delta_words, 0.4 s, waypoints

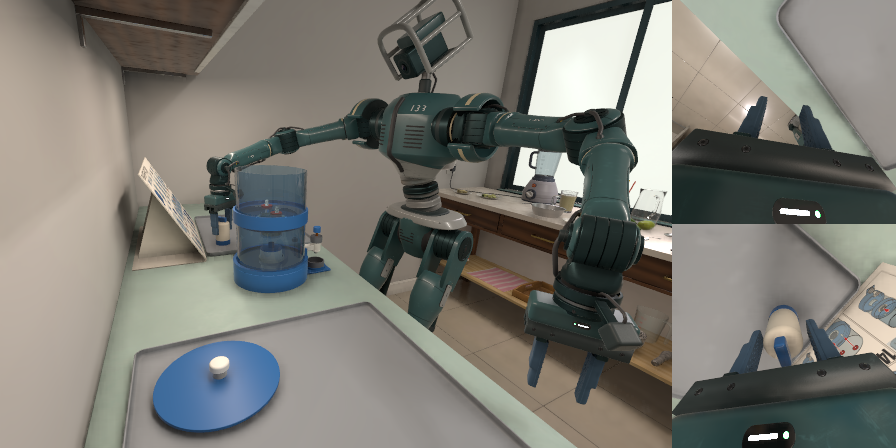R -367 350 1054, 0 100 0, -31 0 -95, 60. L 327 324 371, -1 100 0, -88 -1 47, 46. Base. Camera 407, 2 28 96, 100 -6 0

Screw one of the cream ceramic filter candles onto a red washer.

R down 24 tipaway 0 L right 1 tipaway 0
